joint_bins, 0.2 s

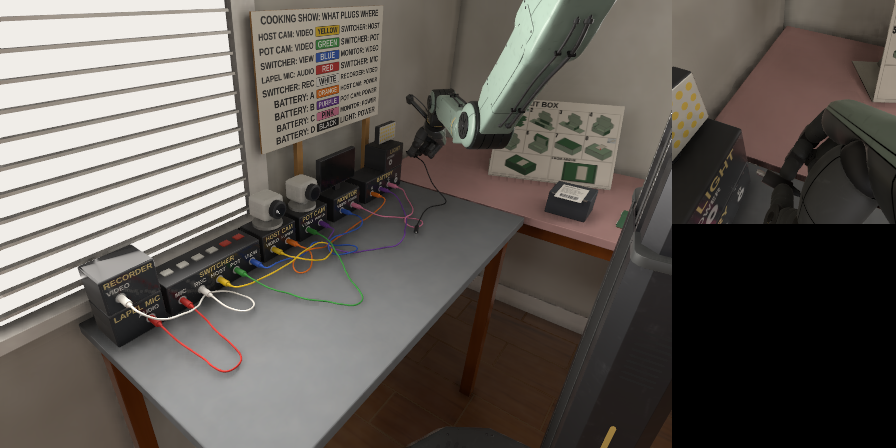R joints 56 34 58 -2 -57 54, 527 -590 129, 46 13 -88, -13 -97 -21, 0, tips 24 42 128, 25 68 130, 8 54 75, -14 53 67. Torso joints 777. Base. Camera 24 727 635, 46 -75 -48, -85 -53 1

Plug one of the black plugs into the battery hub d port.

128 128 127 128 129 128 0 128 128 128 128 128 128 128 128 128 128 128 128 113 128 128 128
